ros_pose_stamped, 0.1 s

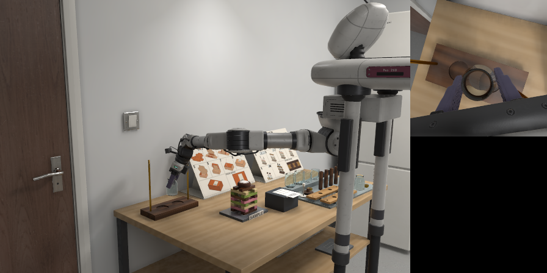R 912 237 904, 37 20 -91, 48 -88 0, 53. Base. Camera -399 1339 1419, 69 -70 -17, -71 -70 -1
pose: {position: {x: 0.9121, y: 0.2370, z: 0.9042}, orientation: {x: -0.946, y: -0.244, z: -0.206, w: 0.051}}
gripper: {position: 0.0534}
base: {forward: 0.0000, left: 0.0000, turn_left: 0.000}

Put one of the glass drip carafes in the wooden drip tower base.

pose: {position: {x: 0.9125, y: 0.2433, z: 0.9022}, orientation: {x: -0.946, y: -0.243, z: -0.206, w: 0.051}}
gripper: {position: 0.0439}
base: {forward: -0.0001, left: -0.0002, turn_left: 0.000}
